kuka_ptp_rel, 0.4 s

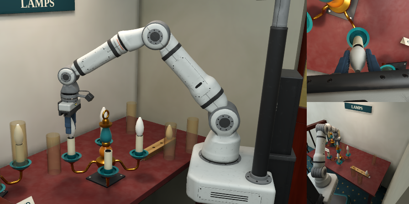R joints -4 37 86 0 57 5, 657 46 232, 0 0 -100, 2 100 0, 34. Torso joints 517. Camera 92 1384 809, 16 -94 -30, -98 -18 4

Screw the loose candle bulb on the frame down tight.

PTP_REL {A1 -0.16, A2 -0.09, A3 0.22, A4 -0.44, A5 -0.31, A6 47.99}
GRIP(27.6)
